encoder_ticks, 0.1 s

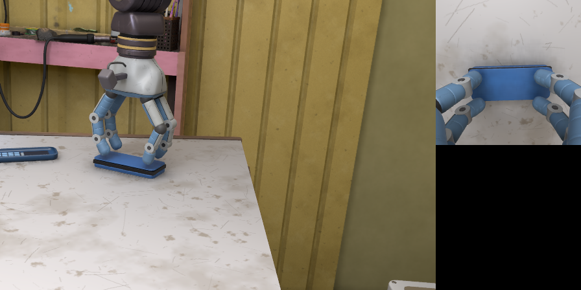R joints 43 37 95 0 47 -23, 727 -407 37, 1 -1 -100, 94 -34 1, 60, tips 18 -38 147, 18 38 147, -18 38 147, -18 -38 147. Torso joints 388. Camera 603 391 288, -2 -96 -28, -100 -1 9
2537,2471,3128,2050,2586,1781,60,18,-38,147,18,38,147,-18,38,147,-18,-38,147,388

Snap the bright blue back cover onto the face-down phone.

2536,2475,3126,2050,2583,1782,60,18,-38,147,18,38,147,-18,38,147,-18,-38,147,388
